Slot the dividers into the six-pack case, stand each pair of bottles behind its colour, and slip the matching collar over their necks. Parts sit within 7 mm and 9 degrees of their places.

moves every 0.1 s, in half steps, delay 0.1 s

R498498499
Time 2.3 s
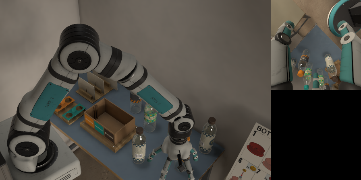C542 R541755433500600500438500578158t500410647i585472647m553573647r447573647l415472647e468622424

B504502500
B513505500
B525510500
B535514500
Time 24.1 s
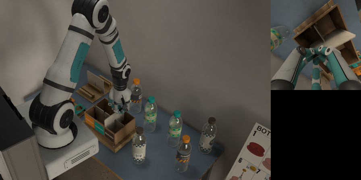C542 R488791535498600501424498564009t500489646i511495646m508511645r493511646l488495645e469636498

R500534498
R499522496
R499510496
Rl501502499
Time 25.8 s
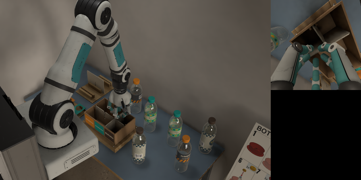C542 R488793535498600501424498564027t500478646i521493647m513518646r487517646l478493647e469637498

hold
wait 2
R497478503500504500500t500496500i504499500m502503500r498503500l496499500
R494458510500510500500t500493500i507497500m504506500r496506500l493498500
R489452521500520500500t500490500i510497500m506508500r494508500l490497500
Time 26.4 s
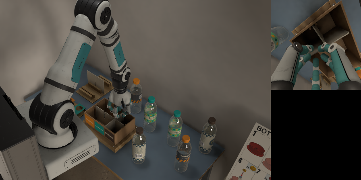C542 R488790536498600501425498566030t500477646i522493646m513519646r487518646l478493646e467634496

R481460533500530500500
R478470544500536500500
R477480549500538500500i502499500
R475490549500538502500
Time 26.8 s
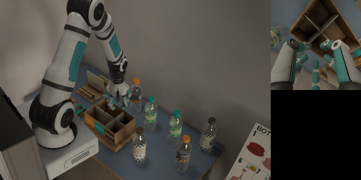C542 R484782544499600501442499581047t500468646i530491647m518526646r482525646l470490646e462632496

R475496549500536502500
R475498551500536500500
R475500551500538500500
R475504551500538500500
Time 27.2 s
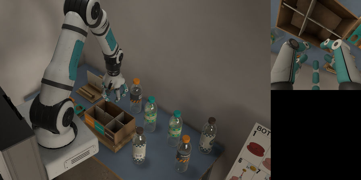C542 R479782555499600501467499594048t500468646i531490647m519526646r481526646l469490646e459635501

R475504549500536500500
R473504550500536502500
R475504549500538502500
R475506551502538500500
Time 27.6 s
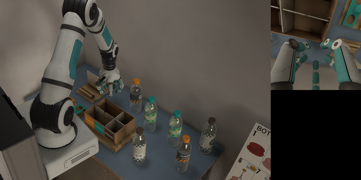C542 R473783567499600500494499600048t500468646i531490647m519526646r481526646l469490646e456640507

R475506549502536500500
R473504550500536500500
R475504551500536500500
R475506551500536500500
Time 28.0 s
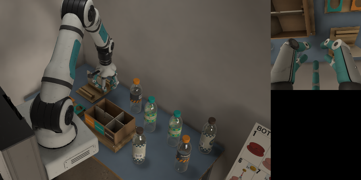C542 R468785578500600500522500598048t500468646i531490647m519526646r481526646l469490646e453646512

R475506549500538500500
R475504549500538500500
R475504549500536500500
R473504552502536500500
